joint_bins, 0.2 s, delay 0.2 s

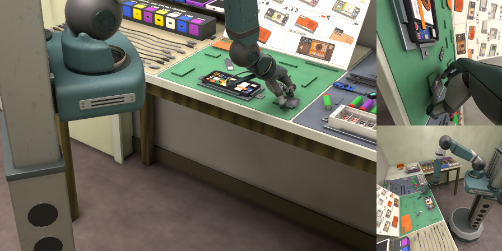R joints -14 53 118 -40 -49, 588 112 5, 44 -36 -82, 63 77 0, 31, tips 16 15 108, 16 79 108, 6 44 74. Torso joints 694. Base. Camera -100 -1131 767, 26 82 -51, 95 -30 0

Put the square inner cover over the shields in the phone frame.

128 128 128 128 128 72 128 129 128 128 127 128 128 128 126 128 128 128 128
